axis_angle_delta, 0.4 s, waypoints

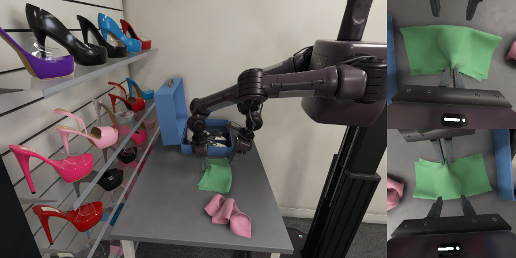R 401 14 86, 34 2 -94, 6 -100 0, 44. L 515 28 51, -26 -2 -97, -6 100 -1, 9. Base. Camera 436 890 629, 15 -90 -42, -98 -18 2

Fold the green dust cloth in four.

right position: 0.0 0.0 0.0
left position: -0.1 0.0 1.9; rotation: 0.38 0.22 0.90 0.2; gripper: 0.4
base: 0.0 0.0 0.0
